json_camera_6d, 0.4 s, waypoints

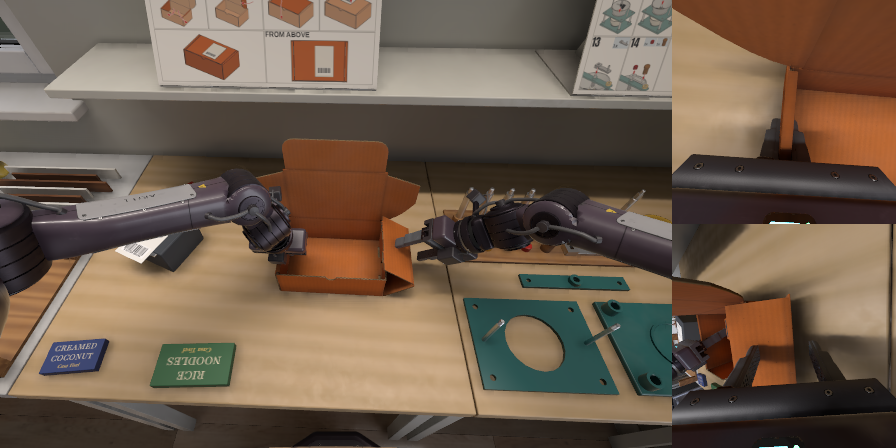R 164 55 693, -61 25 75, 77 43 48, 62. L -115 62 750, 2 28 96, 100 4 -3, 9. Base. Head 0 51. Camera 649, 0 -63 -78
{"right": {"position": [0.164, 0.055, 0.693], "rotation": [0.202, -0.870, 0.450, 0.767, 0.426, 0.480], "gripper": 0.062}, "left": {"position": [-0.115, 0.062, 0.750], "rotation": [0.051, -0.960, 0.274, 0.999, 0.043, -0.032], "gripper": 0.009}, "base": [0.000, 0.000, 0.000], "head": [0.001, 0.889]}

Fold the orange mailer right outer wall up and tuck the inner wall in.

{"right": {"position": [0.100, 0.047, 0.684], "rotation": [0.278, -0.900, 0.335, 0.782, 0.415, 0.466], "gripper": 0.062}, "left": {"position": [-0.114, 0.064, 0.753], "rotation": [0.041, -0.966, 0.257, 0.999, 0.034, -0.032], "gripper": 0.000}, "base": [0.000, 0.000, 0.000], "head": [0.004, 0.891]}
